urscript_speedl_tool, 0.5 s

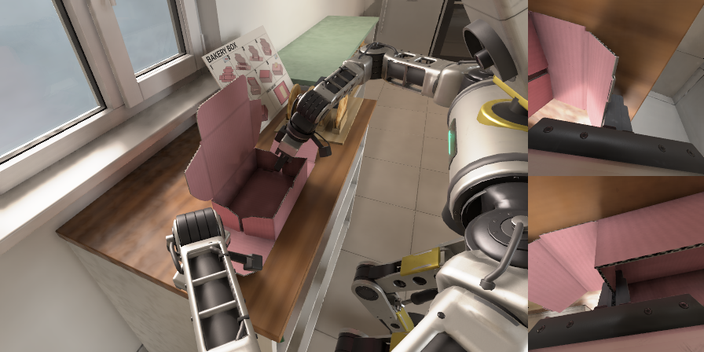R 18 493 662, -38 91 17, -41 0 -91, 3. L -140 509 327, -16 95 28, -40 20 -89, 0. Base. Camera 525, -3 63 78, 100 5 0

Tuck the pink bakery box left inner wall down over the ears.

speedl(in_tool([0.000, 0.000, 0.000, 0.00, 0.00, 0.00]), a=5) # right
rq_move(255) # right
speedl(in_tool([-0.001, -0.077, -0.004, 0.55, 0.00, -0.15]), a=5) # left
rq_move(255) # left
set_base([0.000, 0.000, 0.000])
